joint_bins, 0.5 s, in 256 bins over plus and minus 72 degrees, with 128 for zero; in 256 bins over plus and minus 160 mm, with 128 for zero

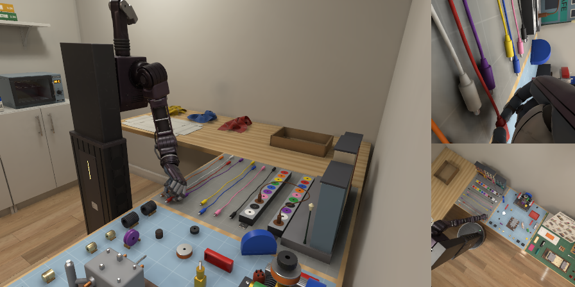R joints 12 -1 128 125 -3 -65 -63, -141 -470 13, -63 -6 -77, 9 -100 0, 1, tips 15 29 90, 16 49 92, 6 37 54, -8 34 49, -18 33 44. Torso joints 663. Base. Camera -648 -1026 490, 75 56 -35, 60 -80 3

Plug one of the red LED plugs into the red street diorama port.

128 128 128 130 128 126 128 0 128 127 129 128 130 129 128 128 128 127 129 127 128 128 128 128 128 128 128
